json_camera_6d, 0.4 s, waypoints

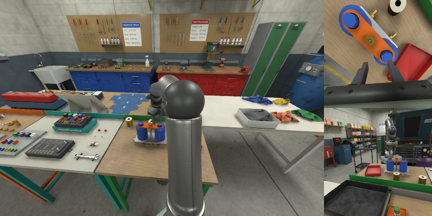R -33 86 724, 0 84 54, 69 -39 61, 46. Base. Camera 693, 0 -84 -55
{"arm": {"position": [-0.033, 0.086, 0.724], "rotation": [-0.722, -0.374, 0.582, 0.692, -0.391, 0.607], "gripper": 0.046}, "base": [0.000, 0.000, 0.000]}

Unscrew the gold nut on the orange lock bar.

{"arm": {"position": [-0.085, 0.074, 0.743], "rotation": [-0.347, -0.507, 0.789, 0.938, -0.190, 0.290], "gripper": 0.046}, "base": [0.000, 0.000, 0.000]}
